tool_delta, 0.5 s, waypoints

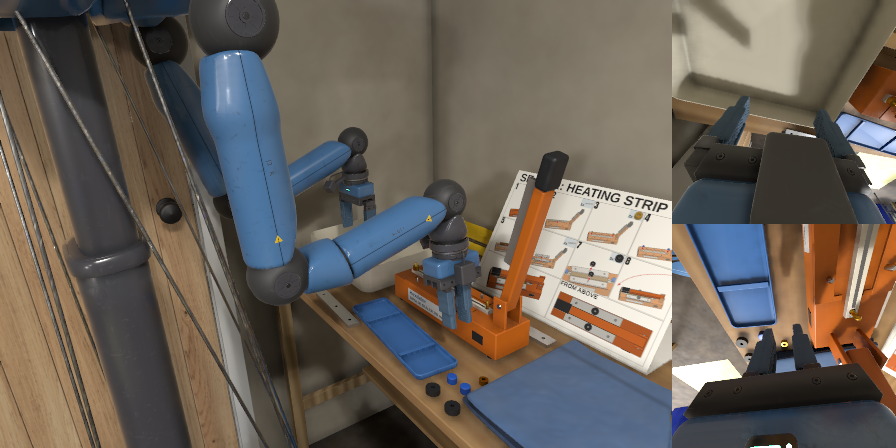R 186 479 770, 7 99 -13, 88 0 47, 26. L 24 434 1171, 0 100 0, 53 0 -85, 94. Base. Camera 1347, -3 34 94, 100 8 0

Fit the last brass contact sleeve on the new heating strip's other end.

R426489549500497500500 L500500500 B500500500
